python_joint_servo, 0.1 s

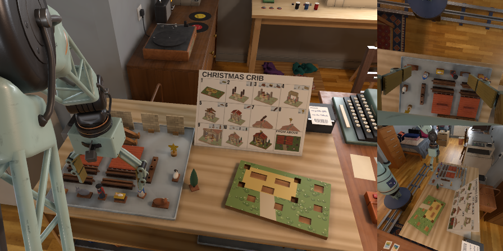R joints -20 32 106 0 42 20, 716 252 131, 0 0 -100, 0 100 0, 176. Torso joints 31. Base. Camera 184 -90 888, 73 13 -67, 16 -99 -2
arm.servo_j([-0.353, 0.556, 1.848, 0.000, 0.737, 0.353])
arm.gripper.move(0.176)
torso.move(0.031)
base.move(0.000, 0.000, 0.000)

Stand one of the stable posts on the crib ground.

arm.servo_j([-0.352, 0.549, 1.844, 0.000, 0.748, 0.352])
torso.move(0.015)
